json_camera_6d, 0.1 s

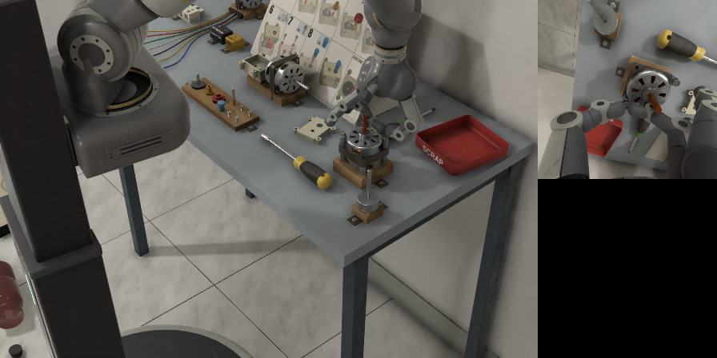R 233 -94 1615, 4 78 63, -79 -36 49, 3, tips 0 -15 158, 30 111 167, 0 11 160, -30 110 168. Camera 1046, -4 -78 -62
{"arm": {"position": [0.233, -0.094, 1.615], "rotation": [-0.609, 0.515, -0.603, -0.792, -0.357, 0.495], "gripper": 0.003, "thumb": [0.000, -0.015, 0.158], "index": [0.030, 0.111, 0.167], "middle": [0.000, 0.011, 0.160], "ring": [-0.030, 0.110, 0.168]}}

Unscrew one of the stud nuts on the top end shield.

{"arm": {"position": [0.233, -0.094, 1.617], "rotation": [-0.725, 0.453, -0.518, -0.687, -0.433, 0.583], "gripper": 0.006, "thumb": [0.000, -0.017, 0.158], "index": [0.030, 0.117, 0.163], "middle": [0.000, 0.013, 0.160], "ring": [-0.030, 0.113, 0.166]}}
